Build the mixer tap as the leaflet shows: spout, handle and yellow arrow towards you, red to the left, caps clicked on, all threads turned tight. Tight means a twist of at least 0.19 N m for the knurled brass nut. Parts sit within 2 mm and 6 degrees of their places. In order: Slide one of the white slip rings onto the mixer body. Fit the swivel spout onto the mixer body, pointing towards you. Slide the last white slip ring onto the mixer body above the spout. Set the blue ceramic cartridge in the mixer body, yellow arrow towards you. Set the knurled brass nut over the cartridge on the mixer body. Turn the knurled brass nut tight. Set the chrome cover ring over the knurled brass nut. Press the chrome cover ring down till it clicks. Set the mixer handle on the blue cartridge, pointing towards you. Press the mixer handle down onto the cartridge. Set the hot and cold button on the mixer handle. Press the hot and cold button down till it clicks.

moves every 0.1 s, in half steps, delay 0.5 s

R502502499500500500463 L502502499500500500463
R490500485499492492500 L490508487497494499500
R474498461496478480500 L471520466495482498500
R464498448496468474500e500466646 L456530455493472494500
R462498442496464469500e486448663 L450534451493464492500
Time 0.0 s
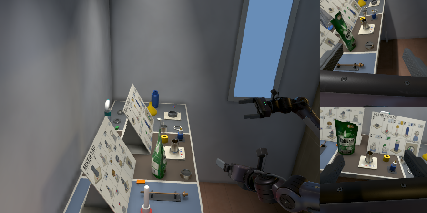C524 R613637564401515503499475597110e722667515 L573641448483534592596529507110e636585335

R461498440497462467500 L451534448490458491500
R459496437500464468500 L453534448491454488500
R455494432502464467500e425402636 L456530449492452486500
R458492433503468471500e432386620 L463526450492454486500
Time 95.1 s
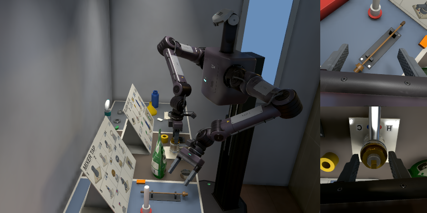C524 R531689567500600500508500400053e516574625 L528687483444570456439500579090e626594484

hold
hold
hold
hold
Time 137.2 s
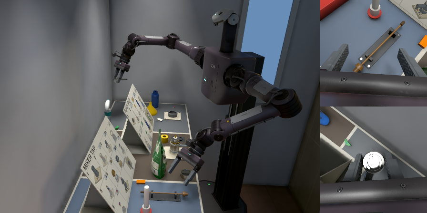C524 R437641669463588470436500577039e529584722 L528687484444570456439500579090e626594484

R563488415500506500500e484478476
R565496416500506500500
R566502417500506500500
R569508420500508500500e483464462
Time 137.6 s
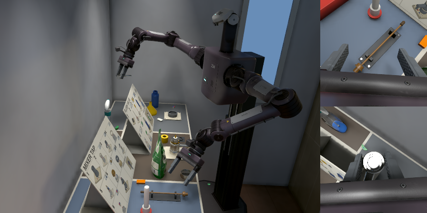C524 R446630651462588472440500580039e527580719 L528687484444570456439500579090e626594484

R570512422497508499500e483462457
R573518423497506499500e478470451
R573524425500506500500e478464440
R572526428500508500500e481456430
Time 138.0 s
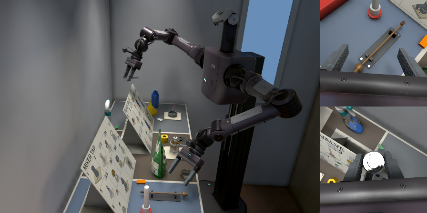C524 R459627632461588474444500583039e523575714 L528687484444570456439500579090e626594484

R573528430500508500500e480462424
R576534433499506498500
R575538433499506498500
R573540436498508501500e490476399
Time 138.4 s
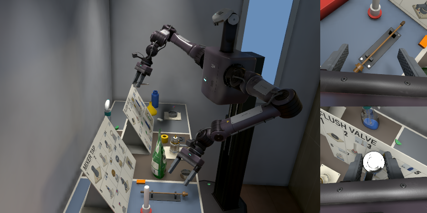C524 R475631614460588476448500586039e519568704 L528687484444570456439500579090e626594484

R574542438498508501500e502468392
R575546440500506500500e503482389
R573548441500506500500e502502387
R573554445499506498500e507516389
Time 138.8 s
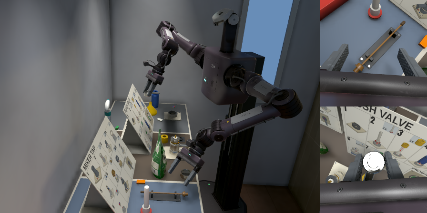C524 R491637598459589478453500588039e514560687 L528687483444570456439500579090e626594484

R572558448499506498500e523508390
R569564451498506501500e535506389
R564570455498506501500e534522396
R553580466e521546414
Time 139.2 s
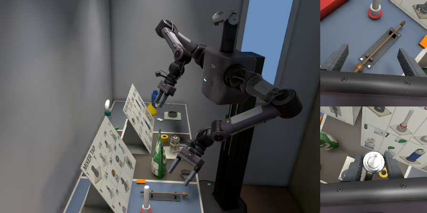C524 R507647583457588480458500591039e513556662 L528687483444570456439500579090e626594484

R538582476500502500500e509562432
R522564489
R508538499
R501518504
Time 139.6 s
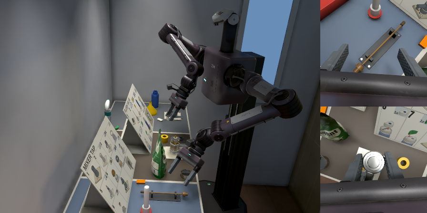C524 R522661571456588482463500593039e518558637 L528687483444570456439500579090e626594484

hold
hold
hold
R501504502499502498500
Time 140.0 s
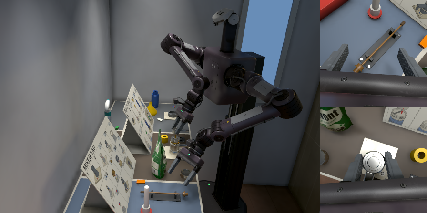C524 R529676566456588483464500593039e521569621 L528687483444570456439500579090e626594484

R501510504
R501512504
R501508502
R503508501
R503510501
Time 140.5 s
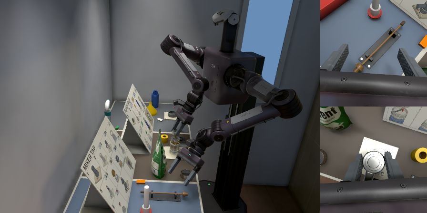C524 R529677566456588483464500593039e521570620 L528687483444570456439500579090e626594484

R501508504
hold
hold
hold
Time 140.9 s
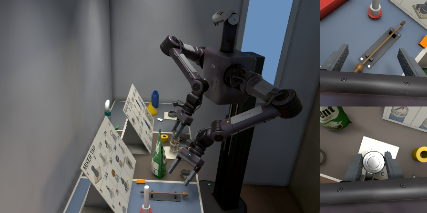C524 R529679566457589483465501594039e521572620 L528687483444570456439500579090e626594484

hold
hold
hold
hold
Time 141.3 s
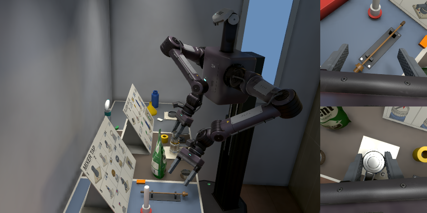C524 R529681567457589483465501594039e521573619 L528687483444570456439500579090e626594484

R501508502
R501514502500500500513e495520498
R501512504
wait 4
R501498502
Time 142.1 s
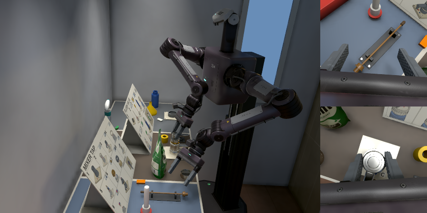C524 R529682567457589483465500594039e520575619 L528687483444571456439500579090e626594484

R503480501503500492500
R503462503509500479465
R504468505510500472500
R506484504511500468500
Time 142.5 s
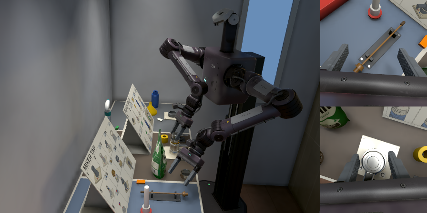C524 R529683567457589483465501594052e520575619 L528687483444570456439500579090e626594484

R508496503514500464500
R508502503514500464500
R506504504511500470500
R503502503508500477500
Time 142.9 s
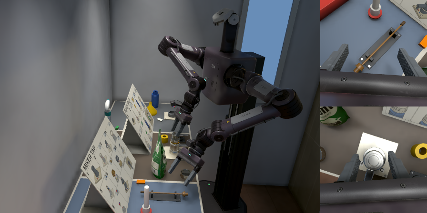C524 R529677567466593487465500594052e517573624 L528687483444570456439500579090e626594484

R505502502504500488500
R503502503500500496500
hold
R501502502500500500496
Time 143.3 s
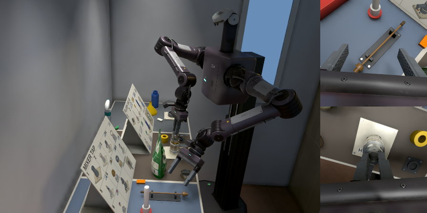C524 R531676567492600497465500594017e512575631 L528687483444570457439500579090e626594484

hold
hold
R501506504
R501512504
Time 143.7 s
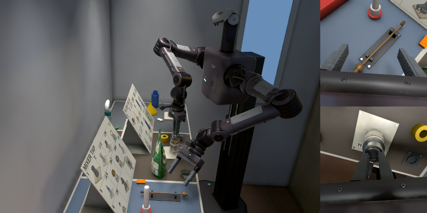C524 R531676567500600500465501594017e511577632 L528687483444570456439500579090e626594484

R501516502
R501520502
R501524502
R501532502
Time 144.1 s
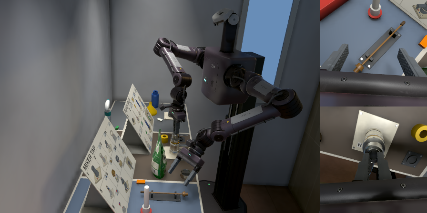C524 R531676567500600500465500594013e511577632 L528687483444570456439500579090e626594484

R501542502
R501546502
R501548502
R497504499500500500500
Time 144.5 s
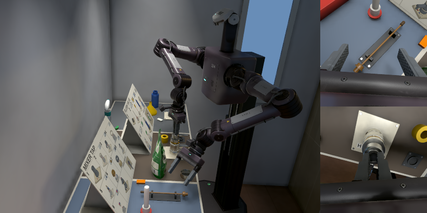C524 R531678567500600500465500594013e511578631 L528687484444570456439500579090e626594484

hold
hold
hold
hold
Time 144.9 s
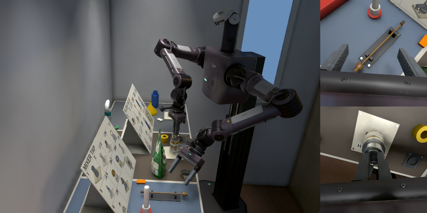C524 R531678567500600500465500594013e511578631 L528687484444570456439500579090e626594484

R503480503
R501454504
R493436509498498505500
R479434523494496513525
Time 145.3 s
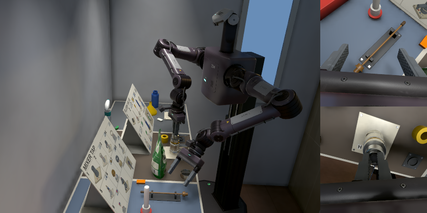C524 R530678567500600500465500594013e511578631 L528687483444570457439500579090e626594484

R453454545489490526500
R429478565483486539500
R417498572476484548500e489468586
R414512571471480552500e490480588
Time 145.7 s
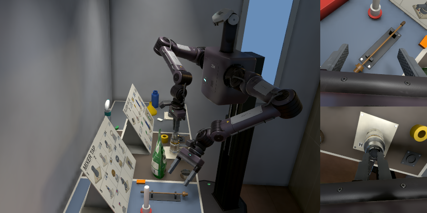C524 R530672567499600500465500594013e511576632 L528687483444570456439500579090e626594484

R420518569471480552500
R427520566472482548500
R439514557477486535500
R453508545484492524500
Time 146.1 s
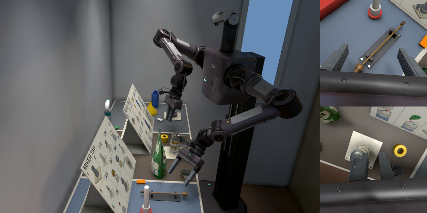C524 R518663578476596488457500590026e510566645 L528687483444570457439500579090e626594484

R476504525491496514500e501522562
R494502507e500514526
R500502500500500500500
hold
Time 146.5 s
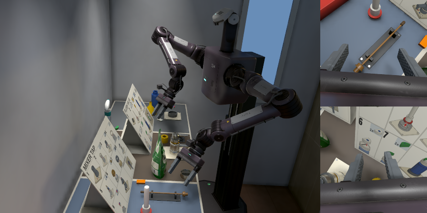C524 R501667592448577464444500583038e507566665 L528687483444570457439500579090e626594484

B499501499
R501500502 B495506490
B487517474
B478529457
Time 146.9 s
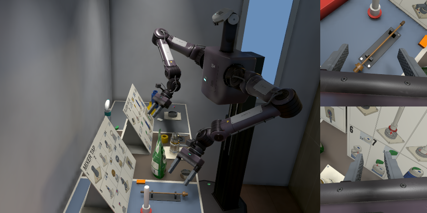C524 R496667597442570458442500581038e507571679 L528687484444570456439500579090e626594484

B471538444
B469542438
B469541439
B473536446
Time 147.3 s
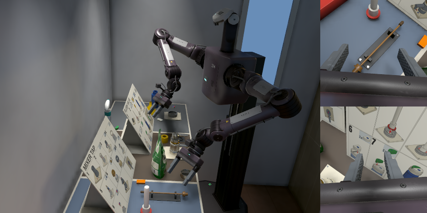C524 R497667598442571460444501583038e509571680 L526687484443570458440500580090e626594483

B479528458
B488517474
hold
hold
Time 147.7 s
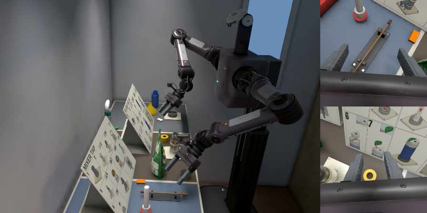C524 R513667604435570470459500591038e535571683 L523687486436570468455500589090e619593470

hold
hold
hold
hold
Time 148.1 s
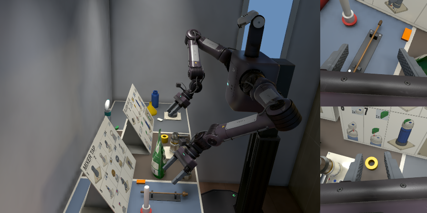C524 R523667605433571478469500595038e557571682 L519687488433570476465500594090e612594459

hold
hold
R501508530500510500500e506524526
R502516559499522498500e513536542
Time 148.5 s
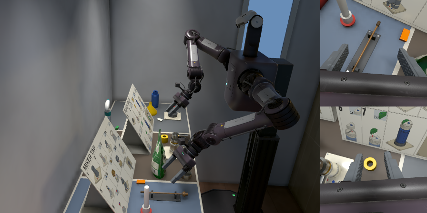C524 R522667606433571478469501595038e557571682 L518687489433570475465500594090e612594460

R503520577500528496500e516542545
R500522582501532497500e512540536
R500522582501536497500
R503520578500536496500
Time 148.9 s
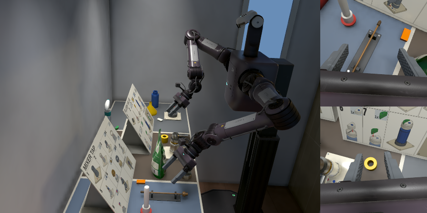C524 R522667607433571478470500595038e557571682 L519687489434570475465500594090e612594459

R506518579500536496500
R509518581500536496500
R512520584500536496500
R515520585499536498500e516506519
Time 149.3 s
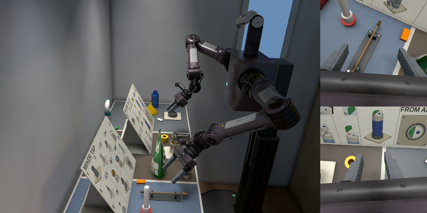C524 R522671624431572494492501600038e560580691 L519687489433570475465500594090e612594459

R518520588499536498500e526506528
R519520591499534496500e536506537
R522520597499534496500
R524520602499534496500
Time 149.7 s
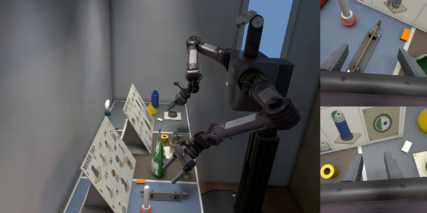C524 R523675641435575513520501598038e563583695 L519687489433570475465500594090e612594459

R526522604499532496500e583534562
R528522603499530496500e601548563
R530522602499526498500e619550554
R528522603499524498500e620542540
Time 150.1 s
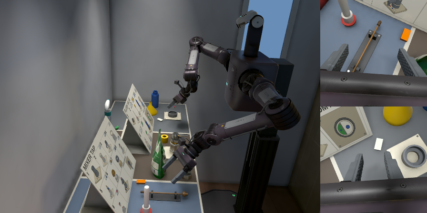C524 R527679661442577528545501589038e569585702 L519687489433570475465500594090e612594459

R530522602499522498500
R529520600500518500500
R528522597498516501500
R528524592497514499500
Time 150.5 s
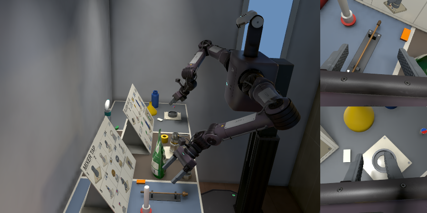C524 R533684684453579540566501576038e587592715 L519687489433570475465500594090e612594459

R522520575500510500500
R513518555500506500500
R507512529
hold
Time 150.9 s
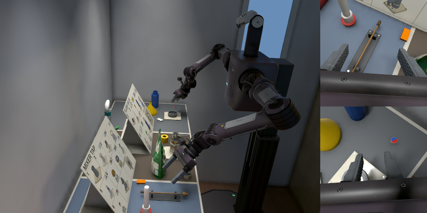C524 R539689706461579546577500564038e613599722 L519687489433570475465500594090e612594459

hold
hold
hold
hold
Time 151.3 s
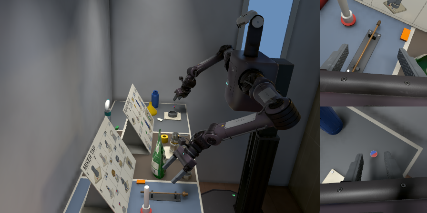C524 R543693722465580548581500559038e626599722 L519687489433570475465500594090e612594459

R501502497
R500502496
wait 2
R502502499
hold
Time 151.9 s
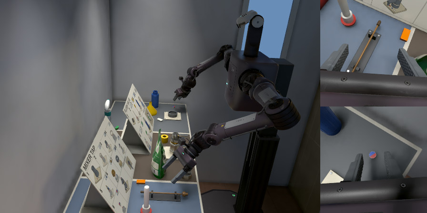C524 R543693722464580548581500559038e627599722 L519687489433570475465500594090e612594459

R498506501494498496500
R491518506482490488500
R487528510471484477500
R487532512466480468500
R492532507462478464500
R496532506461476462500
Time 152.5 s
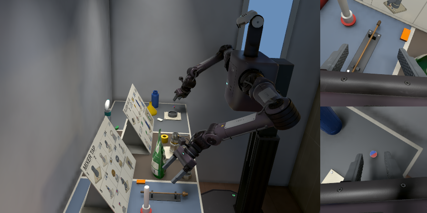C524 R543693721464580548581500559038e626599722 L519687489433570475465500594090e612594459

R498534505467478466500
R501538502477486475500
R502540499487492484500
R504534499e467500494
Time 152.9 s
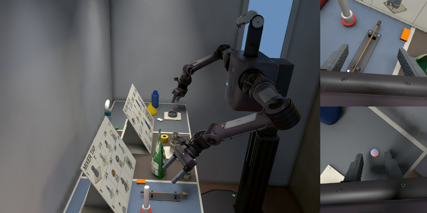C524 R540698723475593528574500567038e621599722 L519687489433570475465500594090e612594459

R504524499499500498475
R502510499500500500500
hold
hold
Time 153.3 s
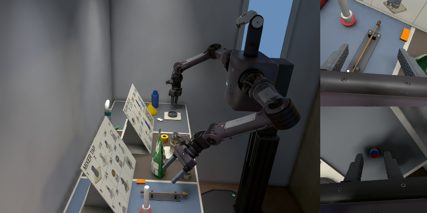C524 R539706724497600502563500578038e605599721 L518687489434570475465500594090e612594459

hold
hold
hold
hold
